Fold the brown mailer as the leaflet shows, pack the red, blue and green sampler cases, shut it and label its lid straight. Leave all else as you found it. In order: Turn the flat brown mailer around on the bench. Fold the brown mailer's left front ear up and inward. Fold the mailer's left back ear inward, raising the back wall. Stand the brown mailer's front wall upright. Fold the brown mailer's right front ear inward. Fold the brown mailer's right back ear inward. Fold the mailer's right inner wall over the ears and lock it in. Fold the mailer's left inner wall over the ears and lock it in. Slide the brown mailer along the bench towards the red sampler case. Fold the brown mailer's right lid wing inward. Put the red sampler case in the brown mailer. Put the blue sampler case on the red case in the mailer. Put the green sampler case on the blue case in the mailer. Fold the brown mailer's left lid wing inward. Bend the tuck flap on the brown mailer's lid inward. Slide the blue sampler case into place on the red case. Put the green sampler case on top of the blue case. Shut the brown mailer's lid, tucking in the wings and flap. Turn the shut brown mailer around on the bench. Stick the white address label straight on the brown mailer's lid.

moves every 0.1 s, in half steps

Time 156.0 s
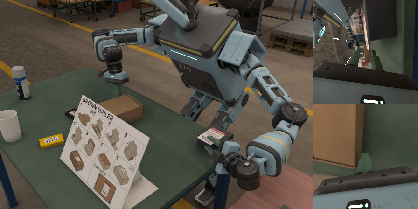C530 R455672558507598483418516556000e426625640 L549665463459512590475594476030e621645469

hold
L500500500
L500500500500500500470
hold
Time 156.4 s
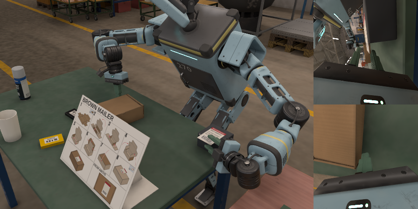C530 R455672558507598483418516556000e426625640 L549665463459512590475594476023e622645470

hold
hold
hold
hold
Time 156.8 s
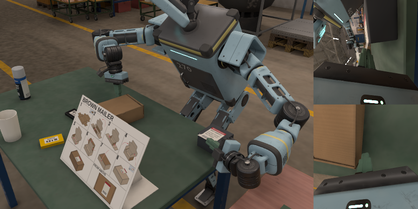C530 R455672558507598483418516556000e426625640 L549664463459512590475594476000e622644470

L502482502
L507456505
L511426511
L508416515500496500500
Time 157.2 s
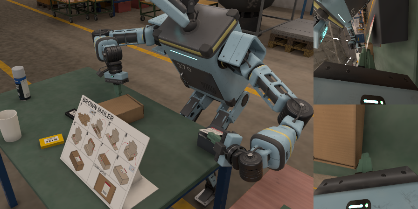C530 R455672558507598483418516556000e426625640 L550656465459512590475594476000e626640470

L473442533500484500500
L435480551500470500500
L416498561500462500500e537468512
L414500563500460500500
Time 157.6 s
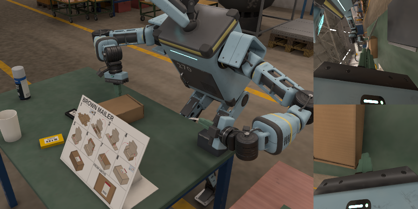C530 R455672558507598483418516556000e425625640 L539649474443513581480594472000e634633472

L416500561500458500500
L416500559498458500500
L416500559498460500500
R498498500 L414502559498460500500
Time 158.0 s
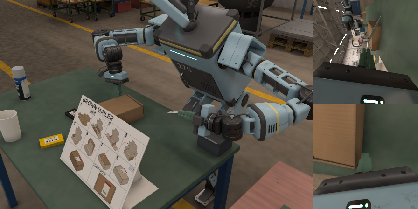C530 R455672558507598483418516556000e425625640 L521649487422513561489594466000e637631473

R494482505494496503500 L416504559500460500500
R491468509490494503500 L421500556500462500500
R493472509492496503500 L446498540498472500500
R496484504496498500500 L470496521498484502500
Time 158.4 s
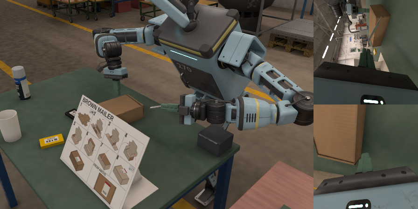C530 R453667560506597478417517553000e426624644 L506649498409514540498593464000e632635471

R498490500498498500500 L481500510500490502500
R498492498498498500500 L483500512500494500500
R496492500498498500500 L485500512500494500500
R496492500496498500500 L483500514500494500500
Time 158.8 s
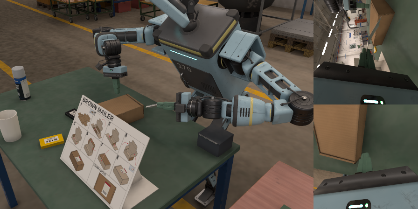C530 R453665560506597477416518551000e426623645 L502649501407513534500593464000e628633469

R496494500 L483500514500494500500
R496494500498500502500 L485500512498492500500
R496492500498500502500 L487500509500492500500
R498492502498498500500 L487500509500492500500
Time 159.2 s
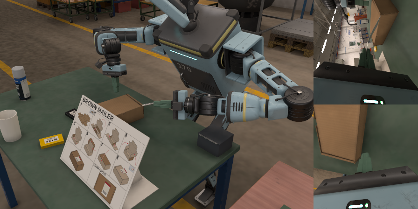C530 R452663560505597475415518550000e426622646 L498648503405512529501593464000e622627465

R496490500496498500500 L478500516500490498500
R487480495494496503500 L457500531498480500500
R481472492490494503500 L440502542498470500500e381490474
R475470489490494503500 L431504551498464498500e351516483
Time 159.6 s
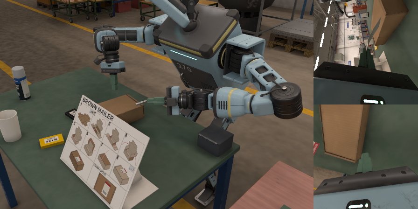C530 R450659559505596471414519547000e426621648 L490648509402512515506593464000e606622461

R472470485488492503500 L427502554500464498500
R470468483488492503500 L427502556500462498500
R468468481488492503500 L426500558500460500500
R468466479488492503500 L424498558500460500500e318536567
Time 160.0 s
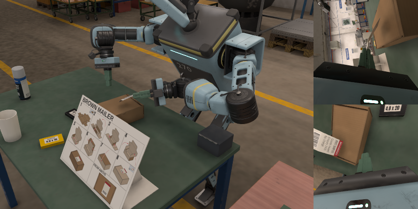C530 R444653556505593464411520540000e426620649 L474649521402513488517593466000e569628464

R470468479488494503500 L426498558500460500500e334532583
R481480488492496503500 L452498539500472502500e394522565
R494492497 L482498516500488502500
R500498498
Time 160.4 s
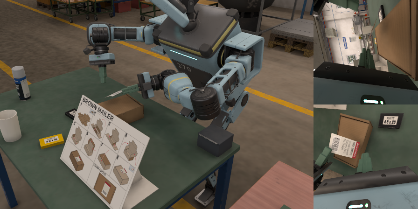C530 R439648553505591459409521536000e426619649 L463649529406513469523593470000e545633476

L502500498
R500502498
R514512484501500506500 L509516491
R530524463503500514500 L520534480
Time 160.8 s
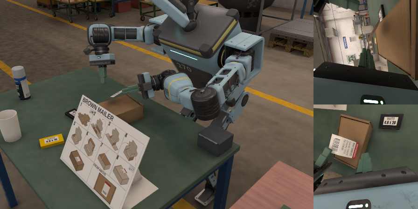C530 R440649552503591459409519536000e426619648 L464650528406513469523593470000e546634476

R539532450508500517500e493498430 L522544478
R541536450508500517500e498496420 L514544484
R539538452506500517500e500502426 L507540493
R538538454506500517500 L504534496
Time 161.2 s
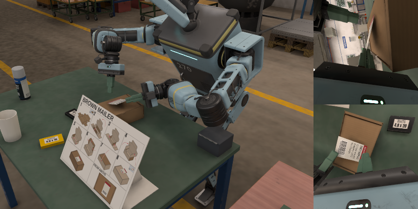C530 R449656541491593463407506537000e425619632 L467659525406513469522593470000e551638474

R525528469505500512500 L502522496
L502508498
hold
hold
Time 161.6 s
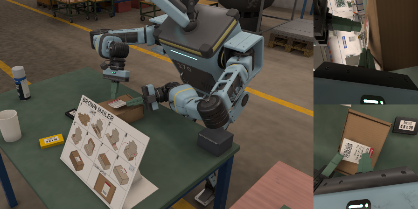C530 R452660537486593465407500537000e426620625 L468662525406513469522593470000e552640474

R498516500
R498530500
R498534500
R500526500 L498500500500502500512
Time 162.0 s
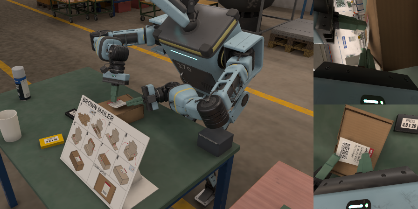C530 R451664537486593465407500537000e426623625 L468662525406513469523593470000e552640474

R500518500
hold
hold
L502500496
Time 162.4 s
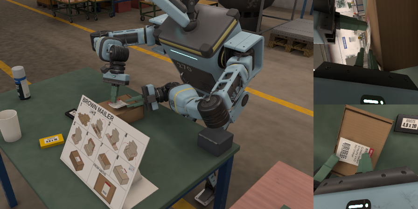C530 R451664537486592464407500537000e426623626 L468662525406513470522593470012e552640474

L511496485
R500516500 L521490470
R500504500 L533488450e555474464
R504492496 L540486440500500500508e570468459
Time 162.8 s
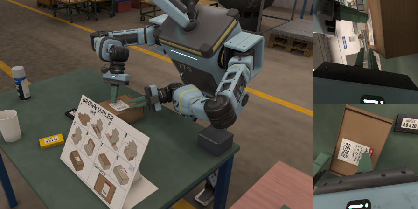C530 R451664537486593465407500537000e426623626 L472660519406513470522593470012e559637469

R521492472 L538480444e571468465
R537498450 L534474454500502500519
R530516461 L526472457500504500500
R511526485 L520474460500508500540
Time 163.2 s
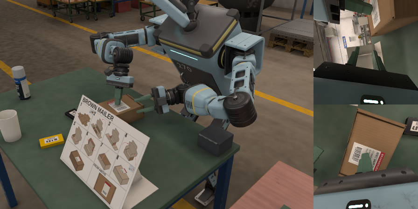C530 R457665530486593465407500537000e428623616 L480655508405513471522593470038e574630463

R500520500 L514472460500512500500
R500518500 L510472459500516500540
R498506500e498492502 L508472457500518500540
R502492496 L506474459500518500530
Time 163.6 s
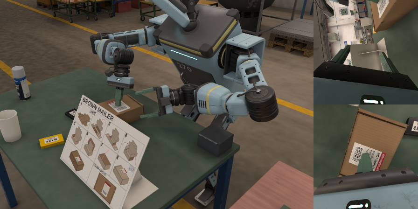C530 R457665530486593465407500537000e428623616 L483649500403513482518593467095e591623460

R517492474 L504484476
R534498456 L501494492500504500500
R525514465
R509524487
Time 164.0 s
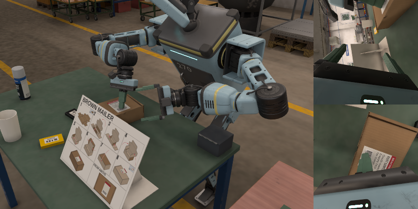C530 R462665523486593465407500537000e430623608 L483647496402513487517593467110e597621460

R500520500
R500516502
R500498502
R498474504502500500510
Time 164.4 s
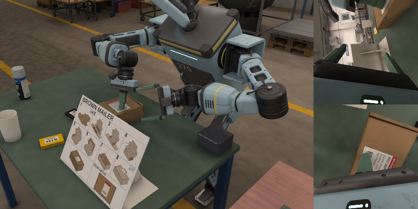C530 R462665523486593465407500537000e430623608 L483647496402513487517593467110e597621460

R486442518500500498500 L500498500
R472426537497500494538e485462546
R457436555497500490500
R450448565495500486540
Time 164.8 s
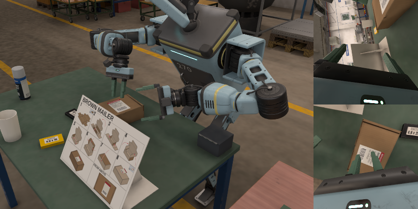C530 R456652530490593464407504537038e427617617 L483647496402513487517593467110e597621460

R447456570494500484538
R445458572494500484540
R445458572494500484540
R450462565494500484528e503496586
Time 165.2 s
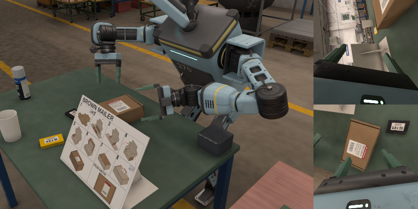C530 R445643545500591460408516536096e425617638 L483647496402513487517593467110e597621460

R468476541e504492556
hold
R500500500500500500500
hold
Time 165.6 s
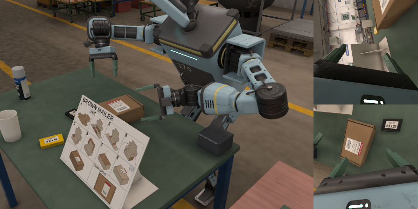C530 R441639551504591458409521536110e426616645 L483647496402513487517593467110e597621460

hold
hold
hold
hold
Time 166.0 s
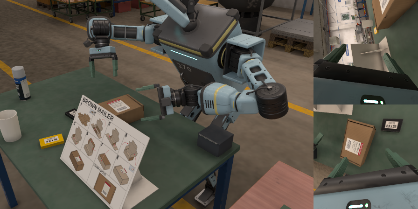C530 R441639551504591458409521536110e426616645 L483647496402513487517593467110e597621460

hold
hold
hold
hold
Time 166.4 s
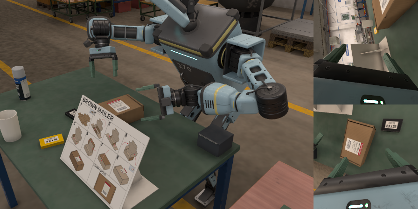C530 R441639551504591458409521536110e426616645 L483647496402513487517593467110e597621460

done
